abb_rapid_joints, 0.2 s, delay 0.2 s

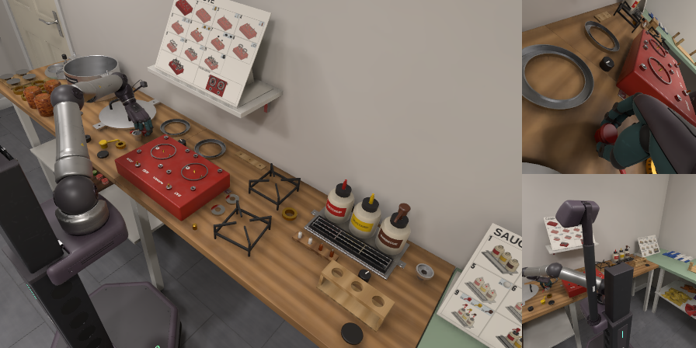R joints -59 66 -36 48 4 96 125, 527 338 22, 0 0 -100, -2 -100 0, 20, tips 16 29 124, 24 64 125, 7 63 125, -10 42 57, -22 41 52. Torso joints 615. Base. Camera -202 -878 942, 60 46 -65, 64 -77 5
MoveAbsJ [-58.7,65.7,-36.3,47.8,3.6,95.5,125.4], vmax, fine, tool0;
g_MoveTo 19.6;
Set_thumb [15.8,28.6,124.1];
Set_index [23.6,63.6,125.3];
Set_middle [6.6,62.8,125.4];
Set_ring [-10.1,41.7,56.6];
Set_little [-21.5,40.9,51.6];
Set_torso [615.1];
Set_base [0.0,0.0,0.0];

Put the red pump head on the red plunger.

MoveAbsJ [-60.9,57.4,-38.1,52.0,0.3,98.3,120.9], vmax, fine, tool0;
g_MoveTo 4.4;
Set_thumb [17.4,50.7,117.0];
Set_index [22.5,52.1,121.2];
Set_middle [5.5,50.3,120.3];
Set_ring [-10.4,41.9,56.4];
Set_little [-21.3,41.4,51.1];
Set_base [0.0,0.1,0.0];
